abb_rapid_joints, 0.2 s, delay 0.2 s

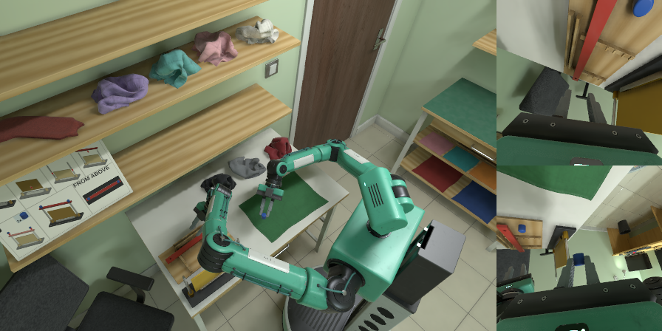R joints 66 32 -67 110 106 -61 140, 477 53 175, -24 78 -57, -95 -30 0, 20. L joints 110 24 -128 89 77 -93 -32, 680 285 143, 20 68 -70, -98 12 -16, 31. Torso joints 539. Base. Camera 84 673 1405, 39 -50 -77, -80 -60 -1
T_ROB_R: MoveAbsJ [65.6,31.5,-66.6,109.8,106.3,-61.0,140.0], vmax, fine, tool0;
T_ROB_R: g_MoveTo 20.4;
T_ROB_L: MoveAbsJ [110.5,24.0,-128.2,89.3,76.9,-93.3,-31.8], vmax, fine, tool0;
T_ROB_L: g_MoveTo 31.5;
Set_torso [539.0];
Set_base [0.0,0.0,0.0];

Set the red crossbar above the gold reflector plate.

T_ROB_R: MoveAbsJ [65.6,31.6,-66.6,109.9,106.3,-61.0,140.0], vmax, fine, tool0;
T_ROB_R: g_MoveTo 0.0;
T_ROB_L: MoveAbsJ [101.9,23.0,-126.9,82.3,72.8,-92.2,-42.3], vmax, fine, tool0;
